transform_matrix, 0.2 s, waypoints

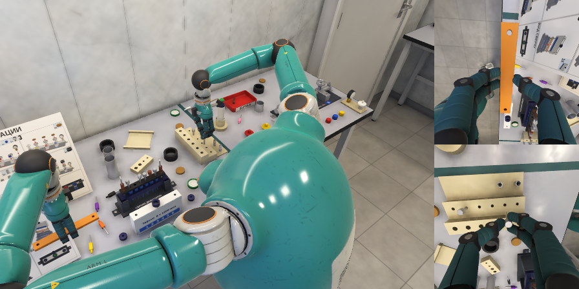R 393 -280 104, -7 3 -100, -93 35 8, 2, tips 0 -11 146, 12 9 147, -12 7 147. L 402 323 194, 0 0 -100, 94 -34 0, 16, tips 0 18 145, 12 -16 146, -12 -16 146. Base. Camera -146 509 924, 38 -63 -67, -84 -55 4
right matrix: -0.349 -0.934 -0.074 0.393 -0.937 0.347 0.027 -0.280 0.000 0.079 -0.997 0.104; gripper: 0.002; thumb: 0.000 -0.011 0.146; index: 0.012 0.009 0.147; middle: -0.012 0.007 0.147
left matrix: 0.338 0.941 -0.002 0.402 0.941 -0.338 0.005 0.323 0.004 -0.004 -1.000 0.194; gripper: 0.016; thumb: 0.000 0.018 0.145; index: 0.012 -0.016 0.146; middle: -0.012 -0.016 0.146
base: 0.000 0.000 0.000

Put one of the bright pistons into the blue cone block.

right matrix: -0.348 -0.935 -0.076 0.399 -0.938 0.347 0.027 -0.250 0.001 0.081 -0.997 0.139; gripper: 0.000; thumb: 0.000 -0.007 0.144; index: 0.012 0.005 0.145; middle: -0.012 0.005 0.146
left matrix: 0.338 0.941 -0.003 0.402 0.941 -0.338 0.005 0.323 0.003 -0.004 -1.000 0.194; gripper: 0.002; thumb: 0.000 0.002 0.139; index: 0.012 -0.005 0.142; middle: -0.012 -0.002 0.141
